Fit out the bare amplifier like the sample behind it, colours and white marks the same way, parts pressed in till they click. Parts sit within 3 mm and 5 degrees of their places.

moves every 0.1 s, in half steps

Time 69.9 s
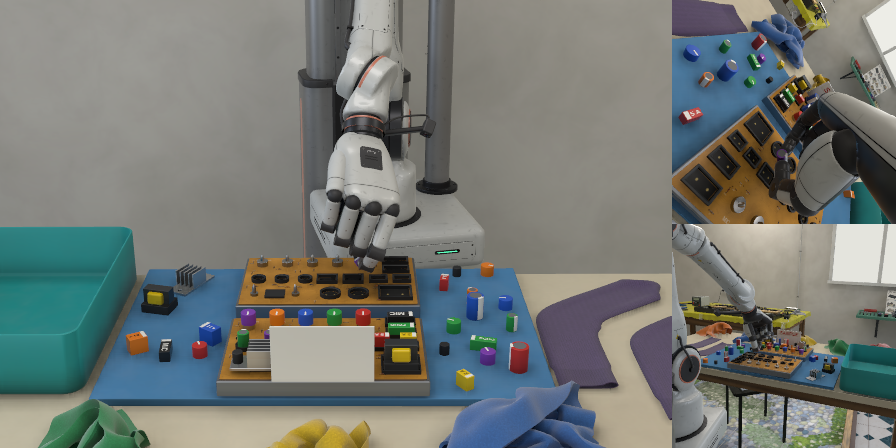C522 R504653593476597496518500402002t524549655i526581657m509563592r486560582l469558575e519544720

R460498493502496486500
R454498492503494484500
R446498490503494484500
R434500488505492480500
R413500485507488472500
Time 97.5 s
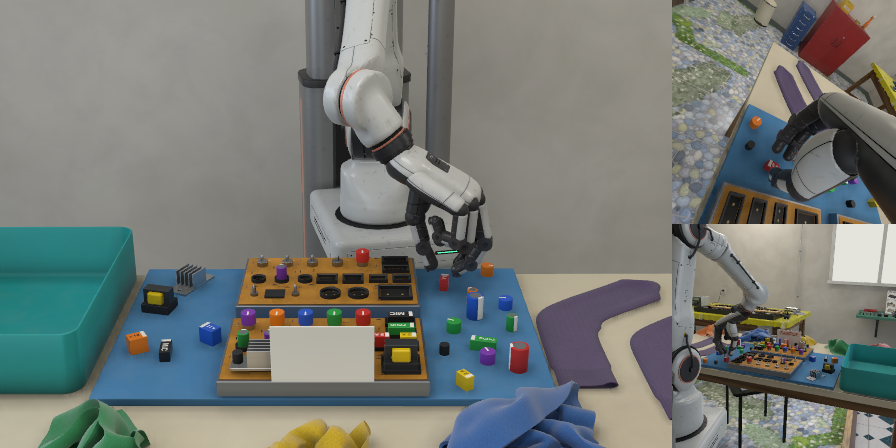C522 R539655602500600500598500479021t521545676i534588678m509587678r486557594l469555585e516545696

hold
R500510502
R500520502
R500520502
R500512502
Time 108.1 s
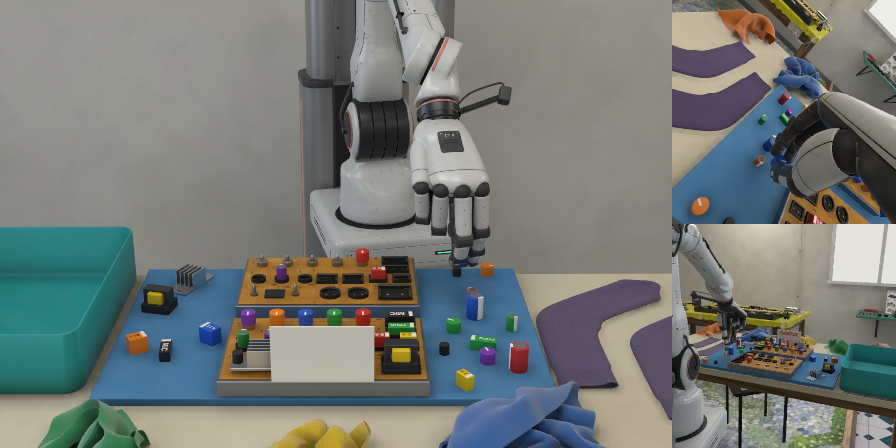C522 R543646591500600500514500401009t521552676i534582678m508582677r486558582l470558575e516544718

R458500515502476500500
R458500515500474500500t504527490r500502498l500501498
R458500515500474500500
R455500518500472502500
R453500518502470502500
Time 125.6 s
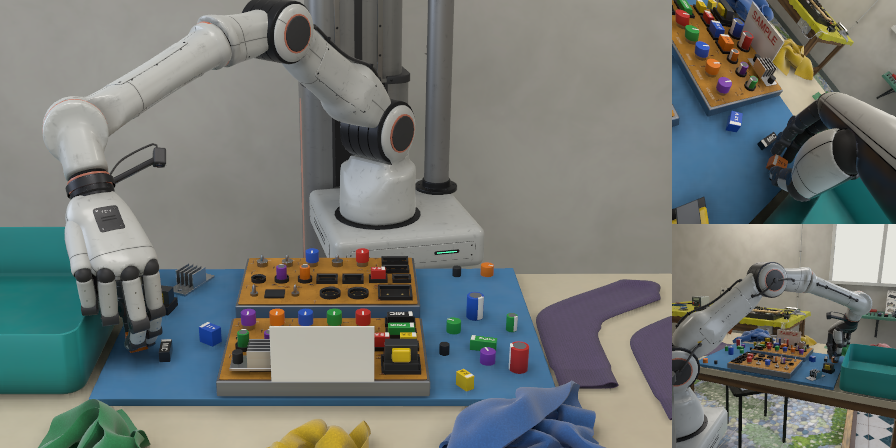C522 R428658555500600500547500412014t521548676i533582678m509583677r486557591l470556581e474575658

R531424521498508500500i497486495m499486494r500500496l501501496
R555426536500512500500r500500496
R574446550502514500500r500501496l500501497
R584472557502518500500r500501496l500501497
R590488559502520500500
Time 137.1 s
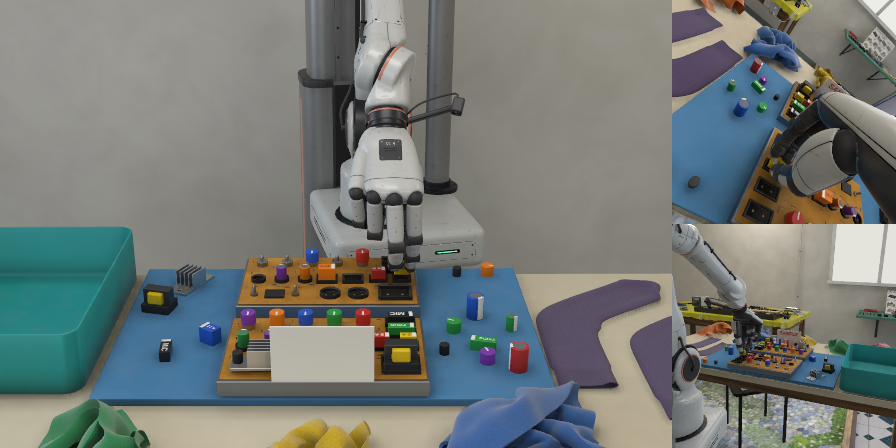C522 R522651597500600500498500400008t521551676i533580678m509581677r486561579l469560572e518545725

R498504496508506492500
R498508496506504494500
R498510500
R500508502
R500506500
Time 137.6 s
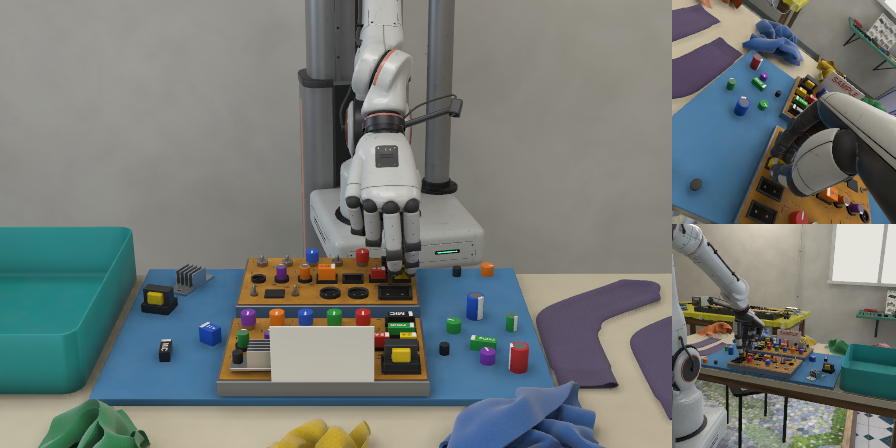C522 R522653597504600504495505400008t521551676i533580678m509580677r486561579l469560572e518544721

hold
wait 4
R500500500
hold
hold
R500510500
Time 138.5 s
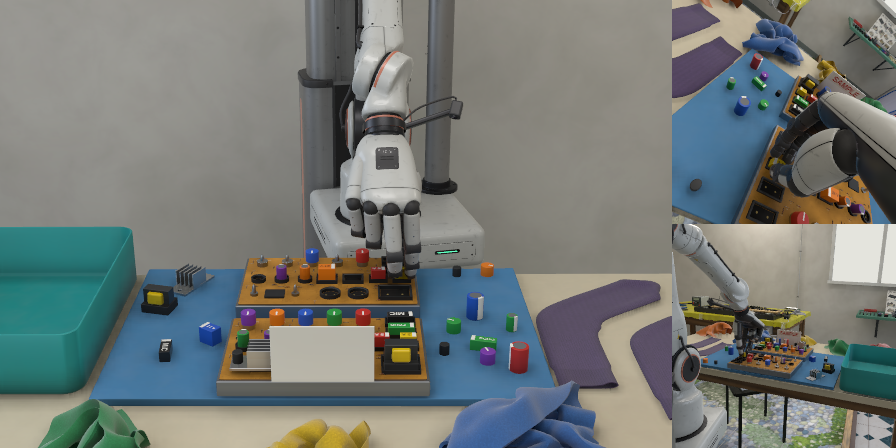C522 R522653597504600504495504400008t521551676i533580678m509580677r486561579l469560572e518544721

R500520502t503527490i498487494m499489495
R500522504t503530488i498486494m499488495
R500526504i497486494m499487494
R500526502
R500524502
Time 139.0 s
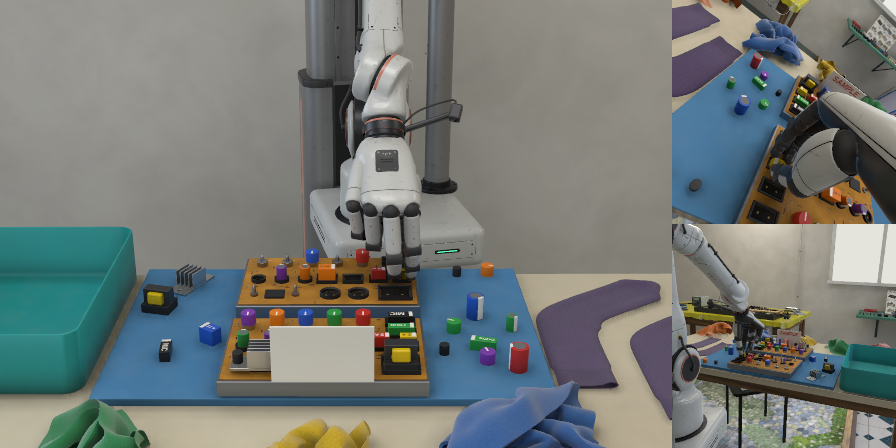C522 R522655596504600503495504400007t521551676i533579677m509579676r486561579l469560572e518544720

hold
hold
R500510502t502516495i499493497m500494497
R500500502t500500501i500499500m500499500
R500498500t500499500i500501500m500501500
R500496500t500498500i500501500m500501500
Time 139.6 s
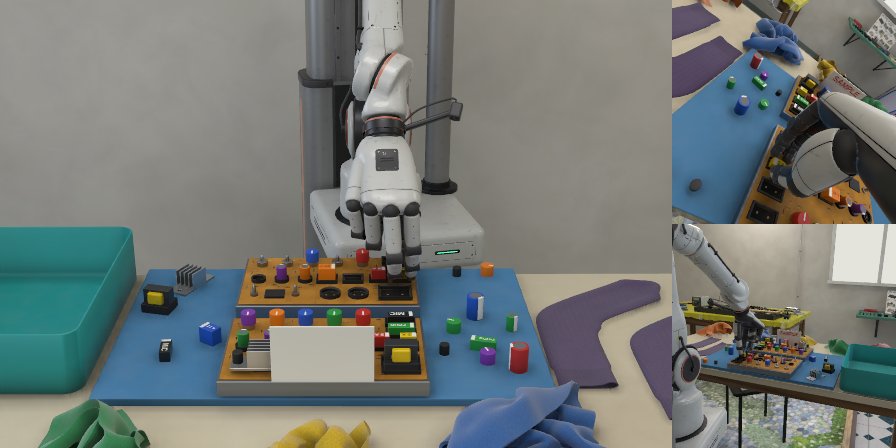C522 R522654597504600504495505400011t521549677i534580678m509581677r486561579l469560572e518544721

R504480498500504500500t500499499i500502499m500502499
R510462492500510500500t500498499i500502499m500502499
R522468485500518500500t500497500i500506500m500504500r500499502l500499502
R531486477500524502500m500504501r500498506l501497504
R537496471500528502500i500504501r500495507l501497508
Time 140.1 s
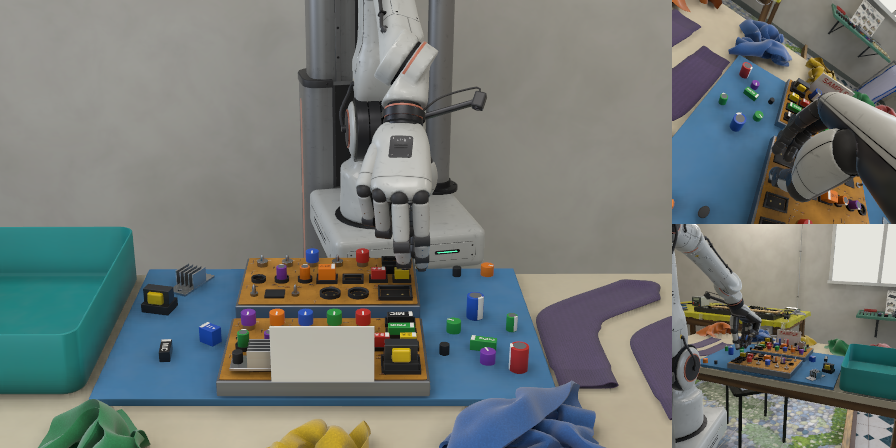C522 R528648592504600504479505402019t521546676i534586677m509586677r486559583l469557575e517544720

R543498467498532502500m500502501r500498508l500499505
R549500462498538502500l500499503
R557500458498544502500m500501501r500500506l501500502
R561500454498548502500r500500503l501500502
R564500450498550504500r500500503l501500502
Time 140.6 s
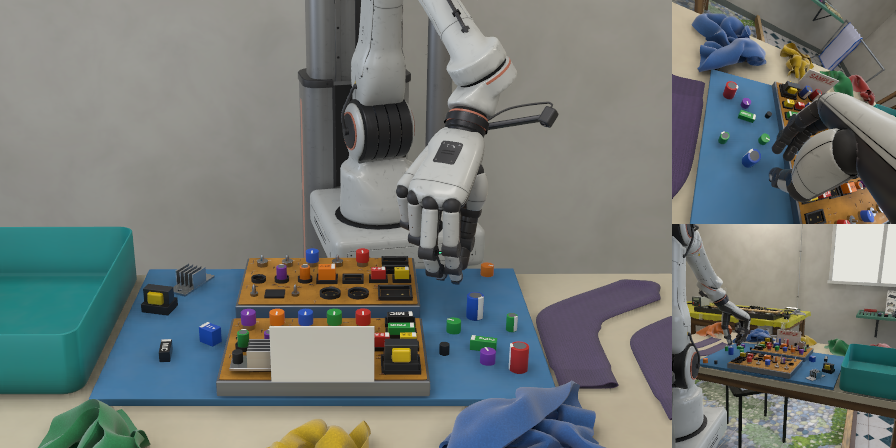C522 R542648581503600501442502419021t521546676i534587678m509587678r486557592l470556581e520544703

R568500448500552504500r500500502l500500502
R566502448502552502500l500500502
R560508452502548502500l500500502
R555518460500542502500
R537528475500528502500l501499501
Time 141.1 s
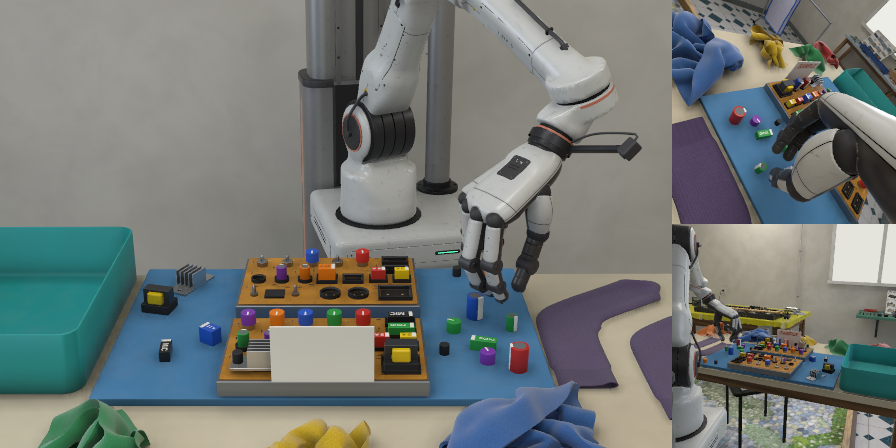C522 R559650568500600500412499452021t521546676i534587678m509587678r486557594l469556584e536552676

R518532487502514500500
R502520496
R498506500
R498500502500500498500
hold
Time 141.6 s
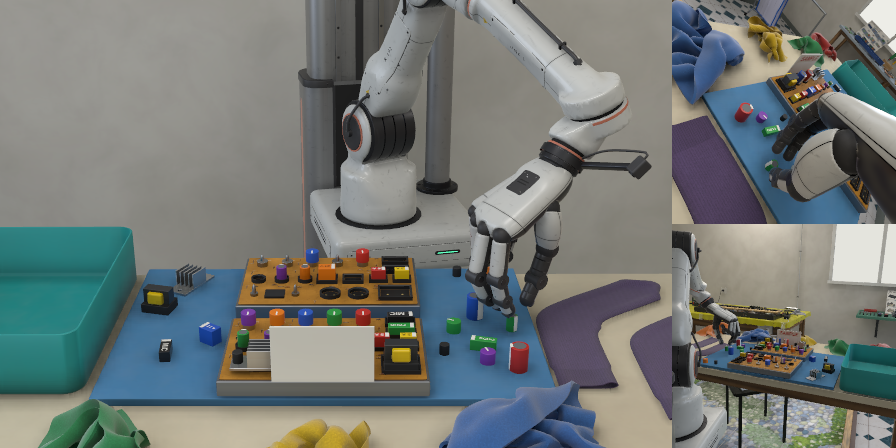C522 R560654567500600501410500456021t521546676i534587678m509587678r486557594l470555584e540556671

hold
R498510502
R496522504498500500500
R496524504
R498514502
hold
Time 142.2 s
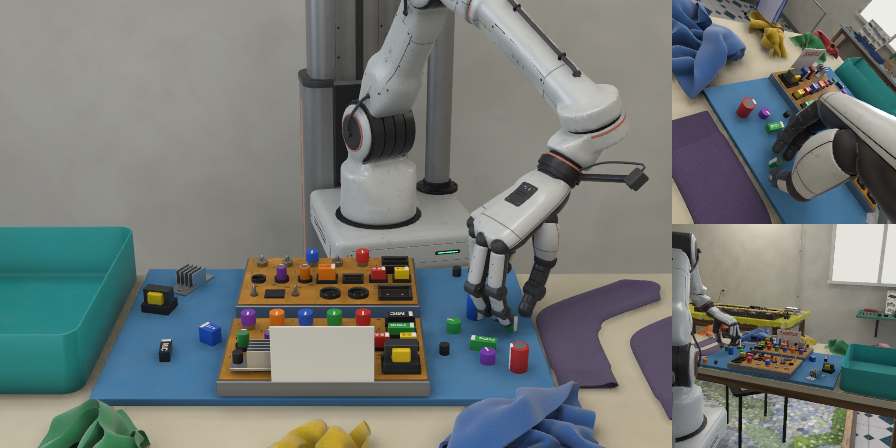C522 R560659567500600500410500456021t521546676i534587678m509587678r486557594l470555584e540556670

hold
R498498502
hold
hold
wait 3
R498496502
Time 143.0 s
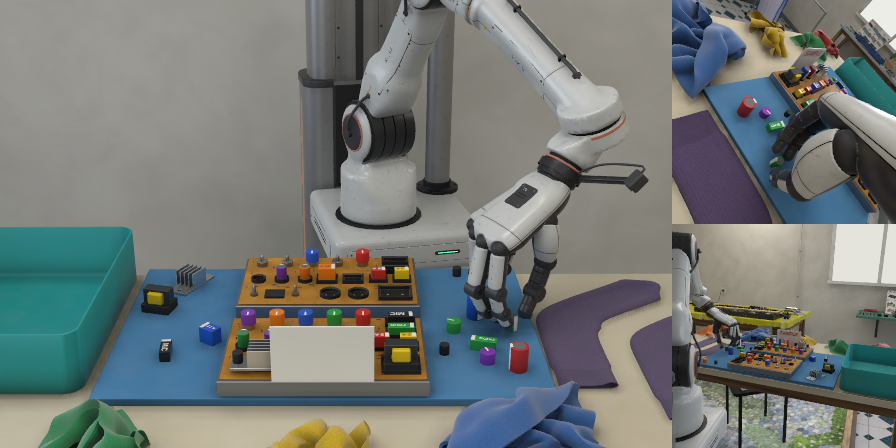C522 R560659567500600500410500456021t521546676i534587678m509587678r486557594l470555584e540556670

hold
hold
hold
R498502502t501504500i500495500m500495500
R498502502
R498502502i500495500m500495500
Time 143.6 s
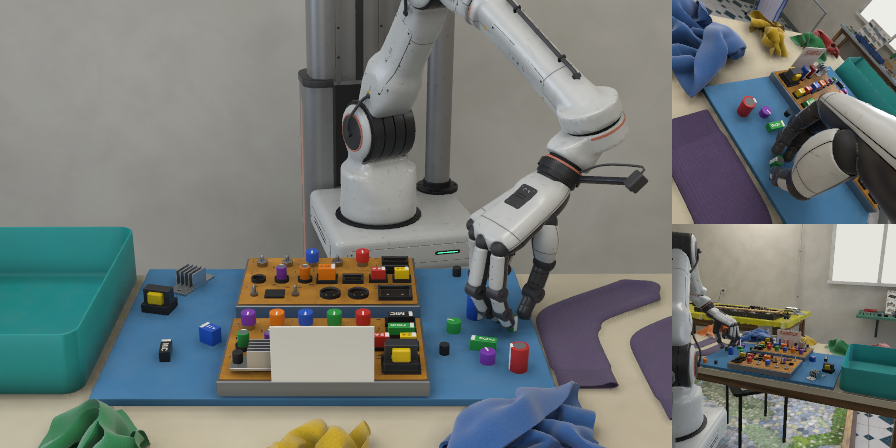C522 R560660567500600500410500455014t521548676i534584678m509584678r486557594l470555584e540556670

Rt500503500i500495500m500495500
Rt500503500i500495500m500495500
Ri500494500m500495500
Rt500499500i500498499m500499499
R498494502t500504499i499498499m500499499r500500499
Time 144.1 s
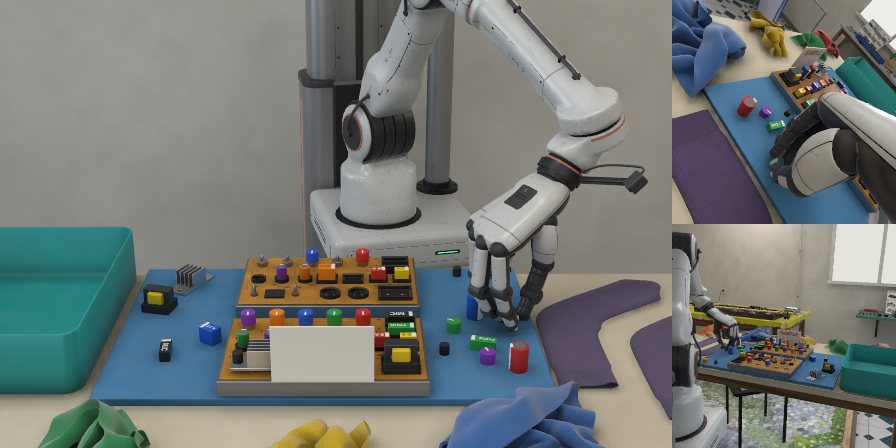C522 R560660567500600500410500456008t521549677i534578679m509578678r486557594l470555584e540556670

R496470502500498500500t501508497i499497498m500497498r500500496l500501497
R490444504500494500500t501510498l501500496
R468430511500478500500t501509498i499496499r500500496l501501496
R447434518500462500500i499495499r500500496l501501496
R433450524500452498500r500500496
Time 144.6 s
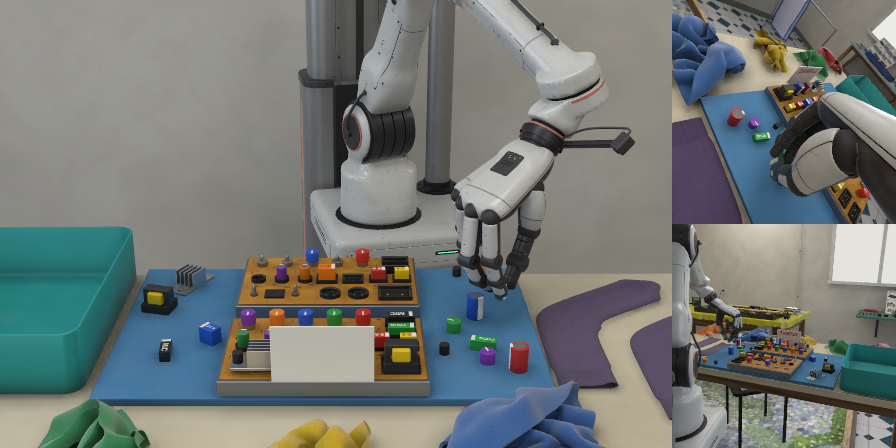C522 R554646569500600500419500441006t521552676i534579678m509579678r486557589l470556579e533550681

R427472526500446498500t501507498m500496498r500501496l500501497
R425486527500444500500r499501496l500501497
R425494527498446500500
R429498526498448500500r499501496l500501497
R433498524500452500500
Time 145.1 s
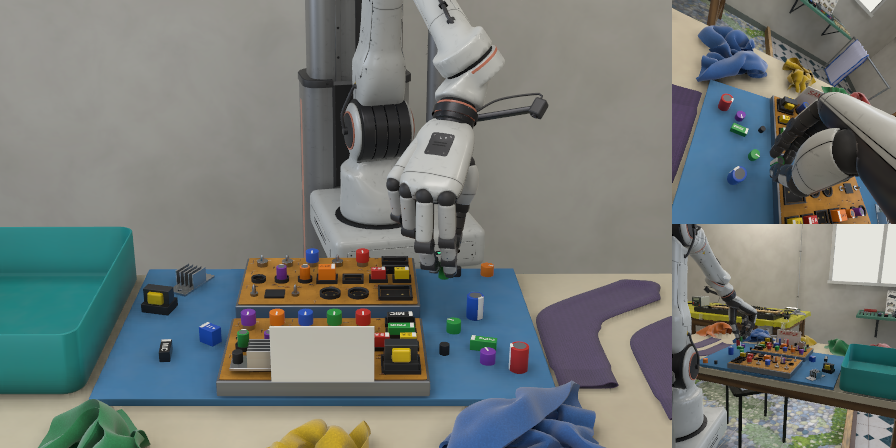C522 R534643576500600501459501409006t522552676i534579679m509579678r486558583l470558575e519544703

R441498520500458498500r500501497l500501497
R447498518498462498500r500502498
R454498516498468500500
R458498515500472500500
R460500515500472500500r499502499
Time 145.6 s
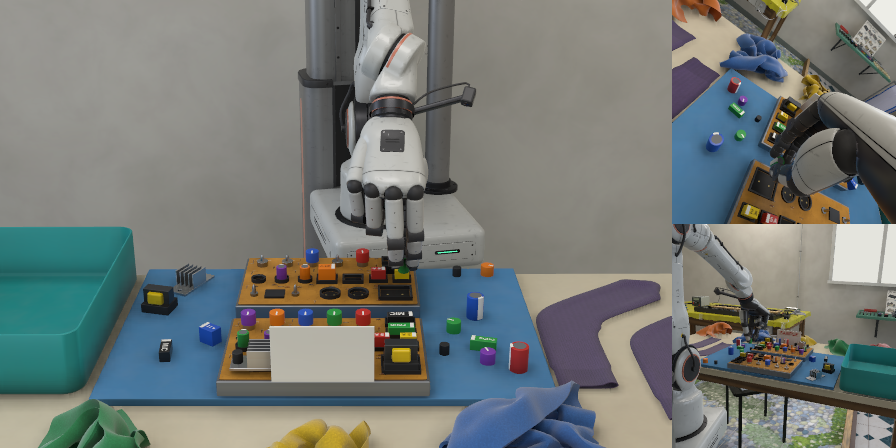C522 R520642581501600501494501400006t522552676i534579679m509579678r486560580l469559572e518544711

R460498513498472500500
R460498513500472500500
R460500513500470500500
R456500513500468500500
R450500516500464500500
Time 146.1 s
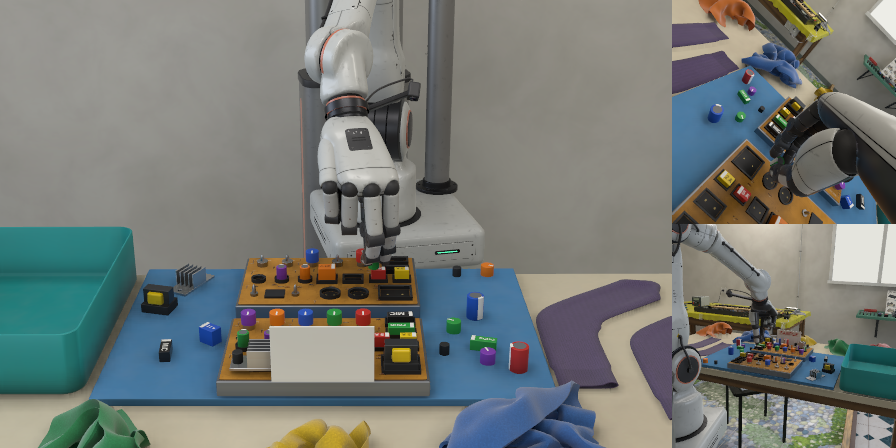C522 R509642584500600500522500402006t522552676i534579679m509579678r485561579l469559572e518544711

R447500518502460500500
R443500520502456500500
R435500520500452500500
R429502524502446500500
R427502526504444500500
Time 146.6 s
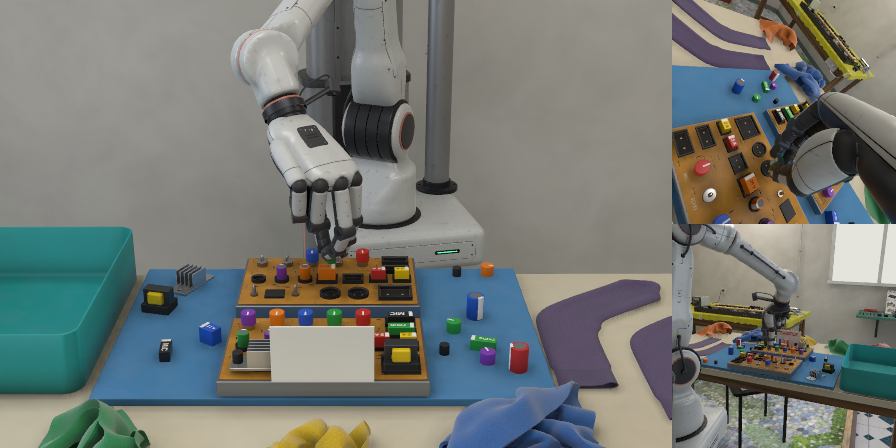C522 R493642589500600499562499421006t522552676i534579679m509579678r485561579l469559572e513544700

R423502527504442500500
R421502527504442500500
R423504527504442500500
R429516524506446500500
R437530522506452502500
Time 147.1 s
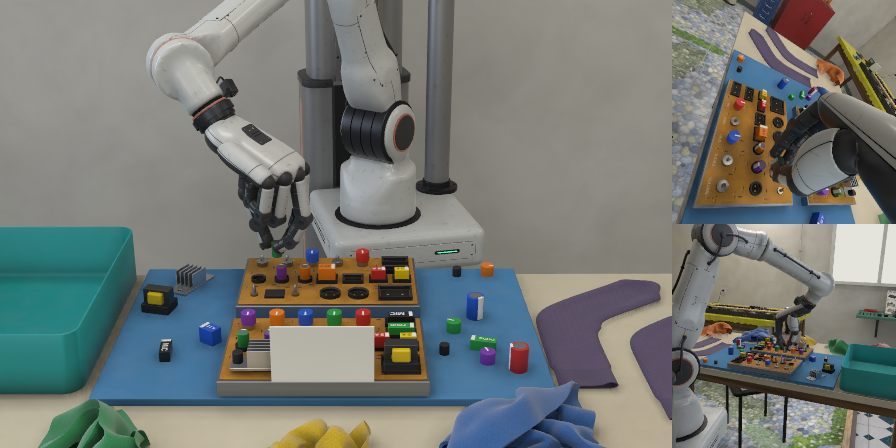C522 R472643596501600498593498464006t522551676i534579679m509579678r485561579l469559572e498550684

R457538517506466502500
R476540511506482502500
R492530504
R500512502502498502500
hold
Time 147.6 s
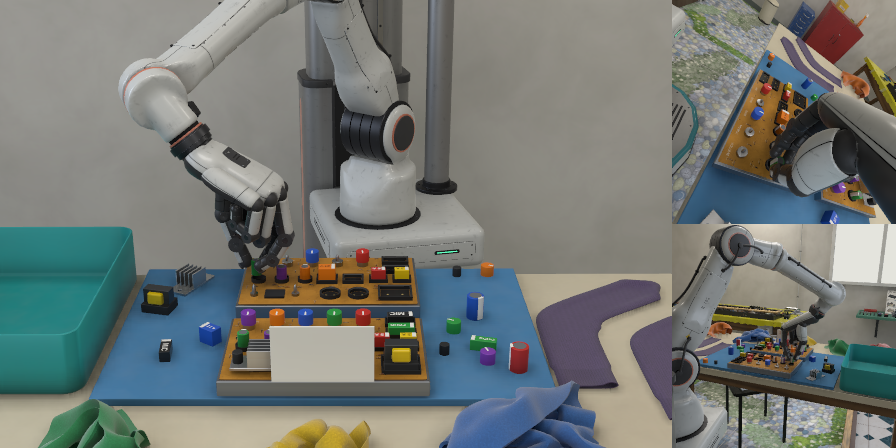C522 R466651598501600500598499480006t522551676i534579679m509579678r485561579l469559572e492554677

hold
Rm499497499
hold
R502500502
hold
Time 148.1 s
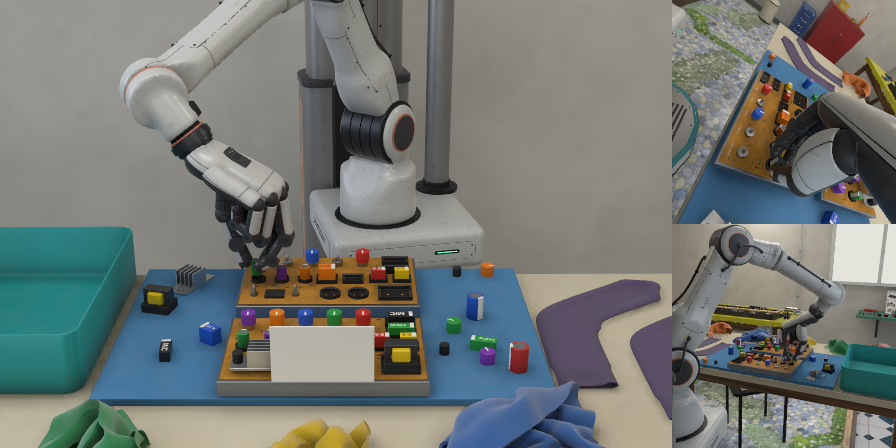C522 R466651598500600500598500480006t522552676i534579679m509579678r485561579l469559572e492554677

R502498502
hold
hold
R502504500504504500500
R502510500506506498500t501512496i498493497m500495498l500500501
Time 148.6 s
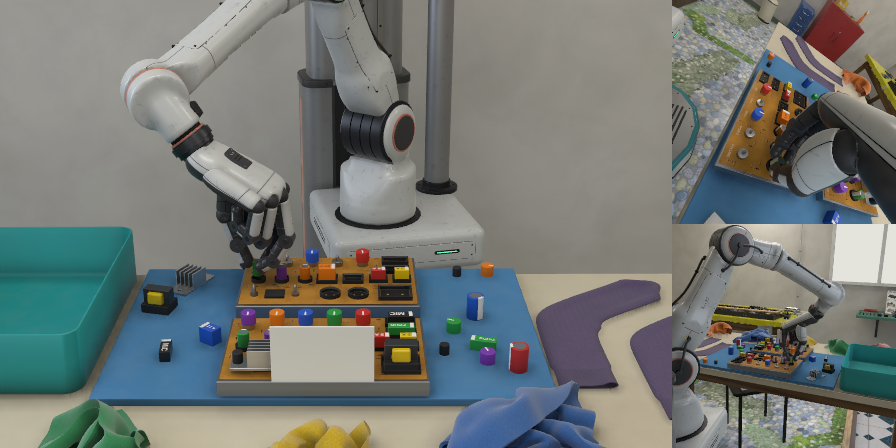C522 R466652598501600502598500478006t522552676i534579679m508579678r485561579l469559572e492554677

R502510500t502515495i498491497m500494498
R502506502t502516494i498490496m500493497
Rt502516495m500492497l501500500
hold
R500500502
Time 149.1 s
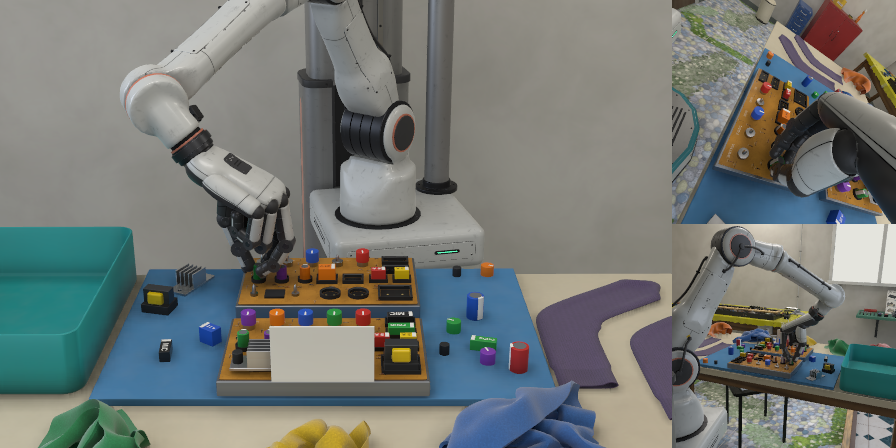C522 R466653598501600503597499478004t522553676i534577678m509578678r485561579l469559572e492555676

hold
Rt502519494i497490497m499491496
Rt502524491i497488495m499489494
Ri497487495
R500506500m499488494
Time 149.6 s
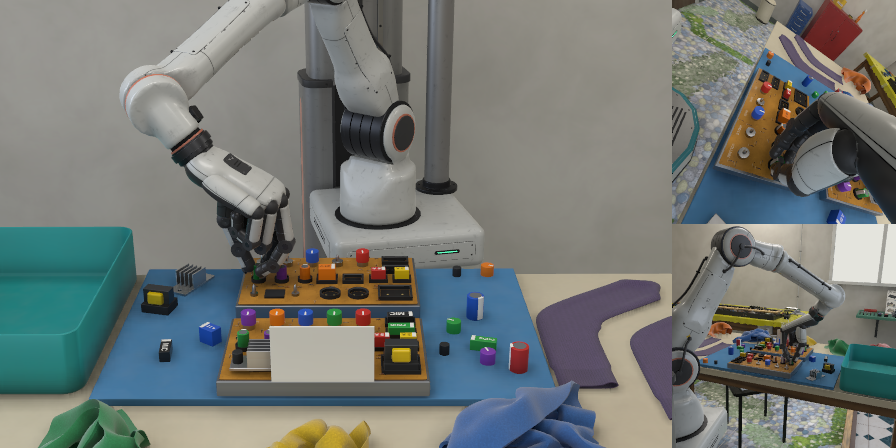C522 R466653598501600503597499478003t522553676i535577678m509578678r485561579l469559572e492555676

R502514502t503524491
R502514502
R502516502
hold
R502514502
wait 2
R502506502
R502500500
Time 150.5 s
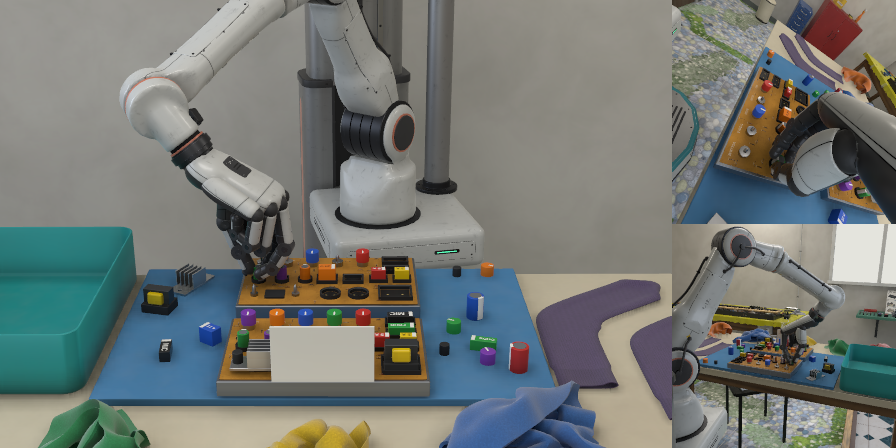C522 R466654598501600502597499478002t522554675i535577678m508577677r485561579l469559572e491555676

R502500500
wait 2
R502496502t502521493i496489496m500490495r500500501l500500501
R502492502t501511497i498496498m501496498r500499502l501499502
R502490500t500499500i499503500m501504500r500498507l501498506
R500484502500502500500t500495501i500505500m501506500r500497508l501498506
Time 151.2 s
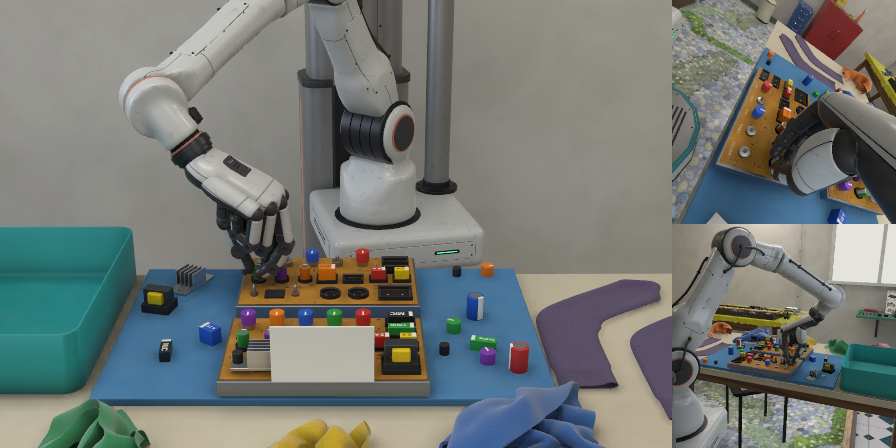C522 R466654598501600503598499478005t522554676i535579678m509579678r485560582l469558575e491555676

R490464506500504500500i499505500m500506500
R470454511498508502500t500496501i499504500m500504500r500500503l500500502
R437470524498518500500t500499500i499502500m500501500r500500503l501500502
R407492535498528500500i500500499m500499500l501500502
R401508537498528500500i500499500r500500503l501500502
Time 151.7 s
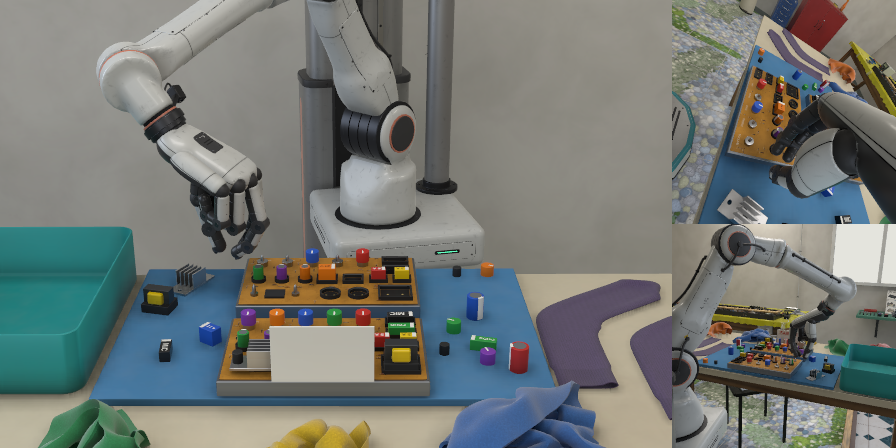C522 R453647603501600501593499465014t521549677i533584678m509585678r485558590l469557581e489554680

R411516533498526502500r500500503l500500502
R443530522500516504500l500500502
R476536511500508502500r500499502l500499502
R494524504l501499501
Rl501499501
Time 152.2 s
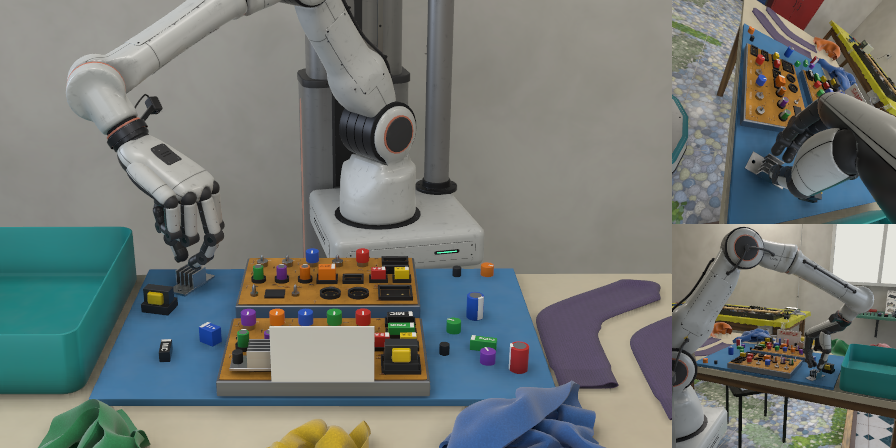C522 R439653608502600500588499452013t522549677i533584678m509584678r486557594l469556584e482556681

hold
hold
R502500500t500497500i500503500m500503500
R502500500500500502500t500492500i500508500m500509500
R502502500t500486500i500513500m500514500
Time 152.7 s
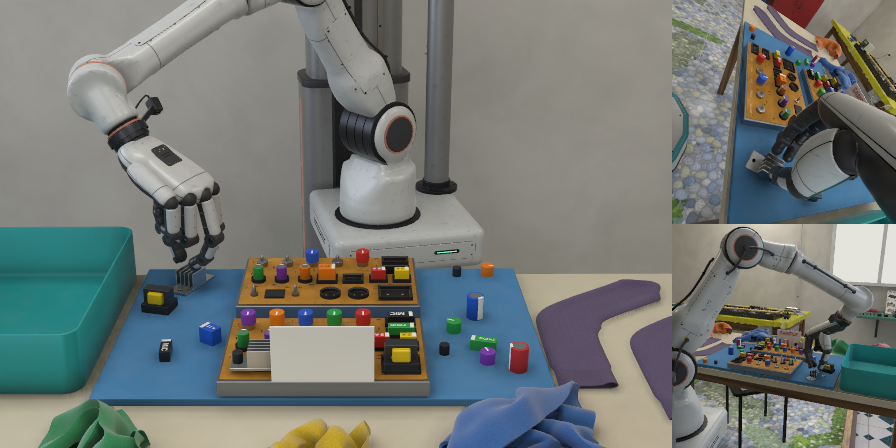C522 R439654608500600500588500452019t521547677i533587678m509587678r486557594l470556584e483556681

Ri500511500
R502502500i500507500
R502504500
R502514502
R500524502
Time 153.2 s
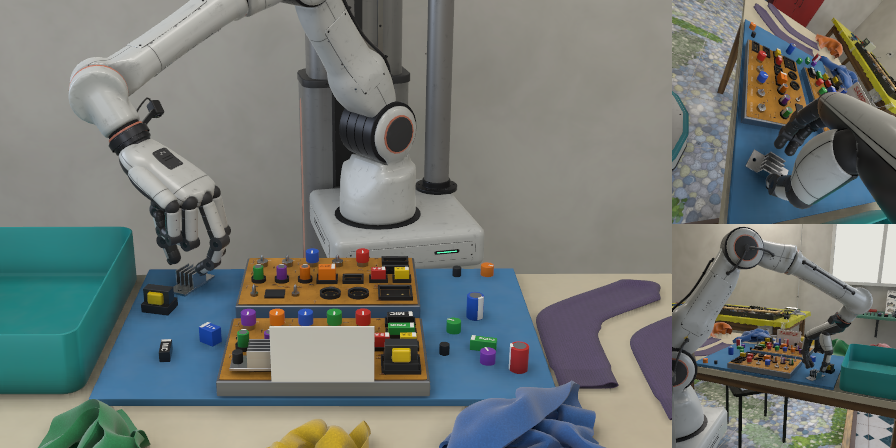C522 R439655608500600500588500452042t521535676i533598678m509598678r486557594l470556584e483556681

R500524502
R500516502
hold
R502500500
hold
hold
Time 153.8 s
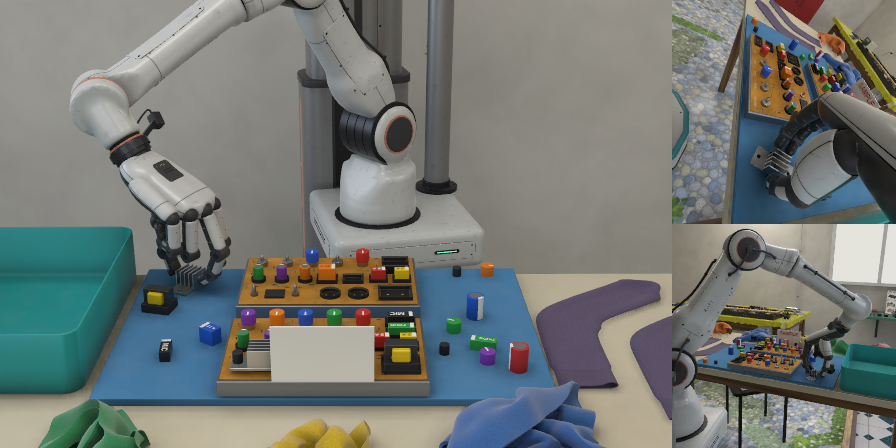C522 R439660608500600500588500452042t521535677i533598678m509598678r486557594l470556584e482557680

R502500502t500503500i500497500m500497500
R502502502t500505500i500494500m500495500
Rt500505500m500495500
Rt500504500i500494500m500495500
Rt500499500i500494500m500495500
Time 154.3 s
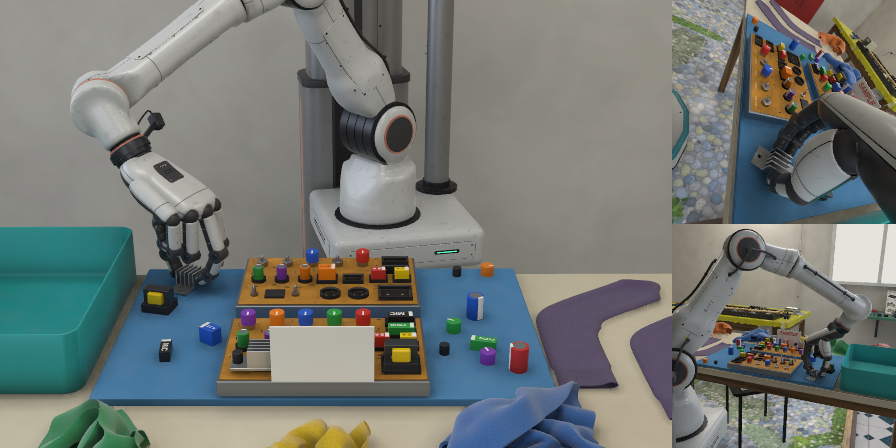C522 R439660608500600500588500452032t521539677i534592679m509592678r486557594l470556584e482557680

Rt500501500i500499500m500499500
Rt501509498i500497498m500497498r500500498l501500499
Rt501519495i499494497m500495497r500500496l501500496
Rt502523494i499490497m500491496r500500496
R502494500t502520494r500500496l501501496
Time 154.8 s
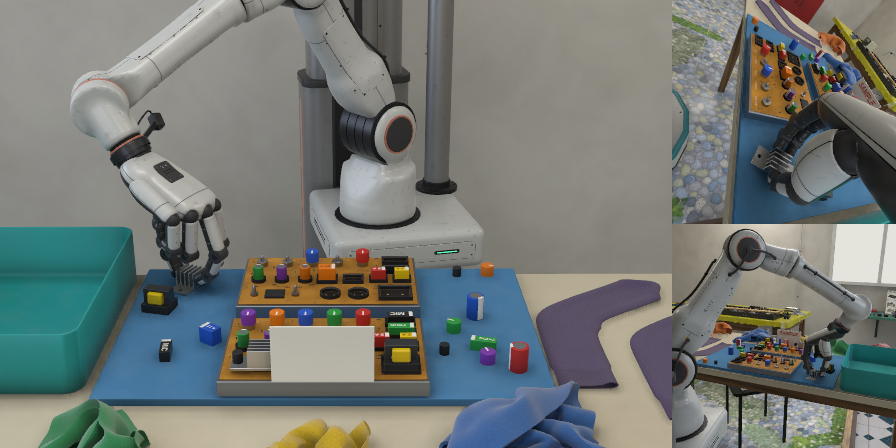C522 R439660608500600500588500452029t522541676i534591678m509592677r486557590l470556581e482557680

R504470500500502500500r500500496l501501496
R510444496500508500500i498489497r500501496
R529434483500524502500r500501496l500501497
R549440470500542500500r500501496l500501497
R563458464500554500500
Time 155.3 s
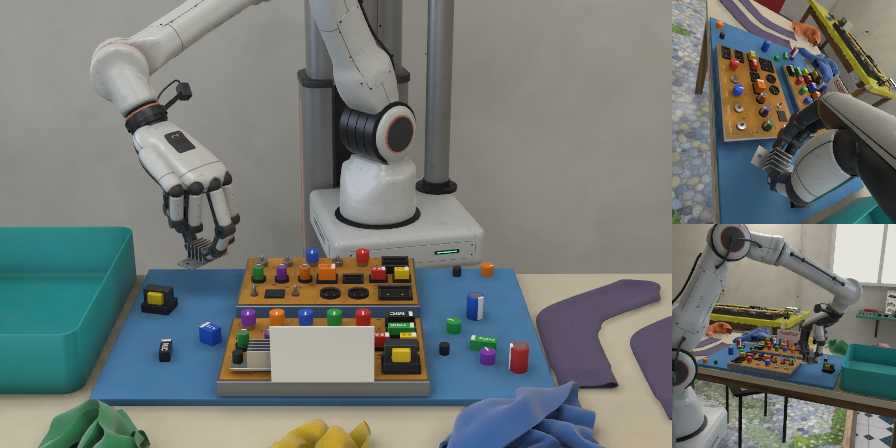C522 R447646603500600501574501433029t522541676i534591678m510592677r486558584l470558575e490552685

R565480462498558500500r500501496l500501497
R569490460498560500500
R567496460498560500500
R567498462496558502500r499502498l500501499
R563498464496556502500
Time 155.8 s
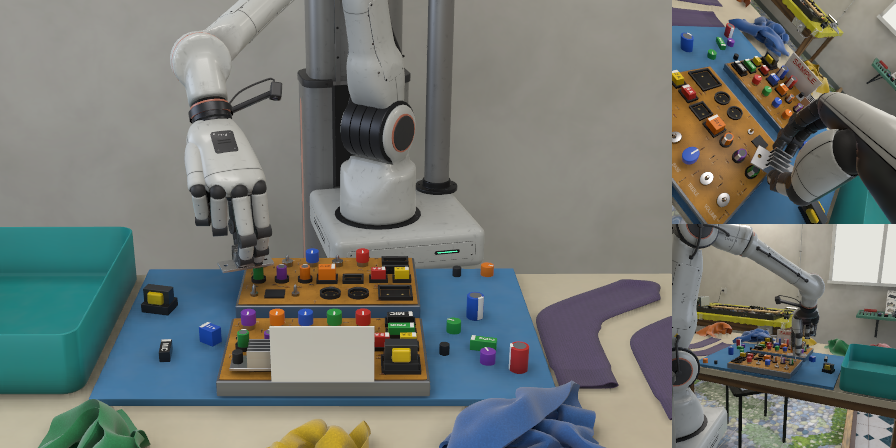C522 R464645592501600502527502404029t522541676i534591678m510592677r486559580l469559573e507545697

R557498466496550502500
R547504472496542502500
R533512481496530500500
R520520489496516500500
R510516496
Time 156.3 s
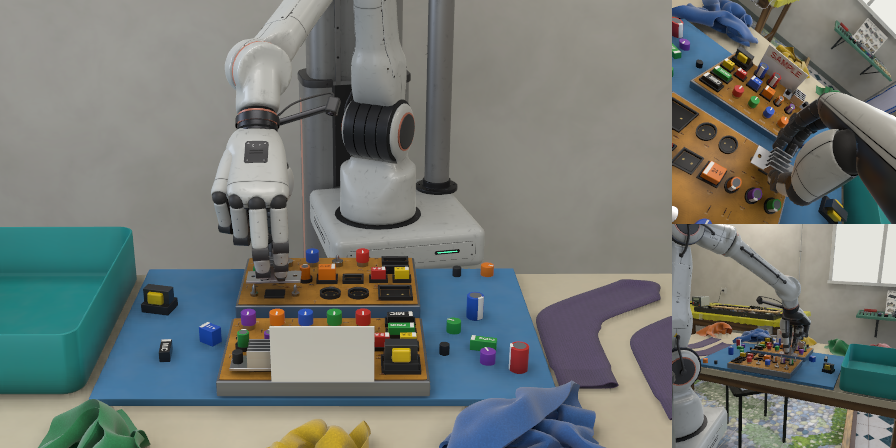C522 R474648585501600500497501400029t522541676i534591678m510592677r485560580l469560572e514544703

R504504500498502502500
hold
hold
R498512500498500500500
R498522500496502500500
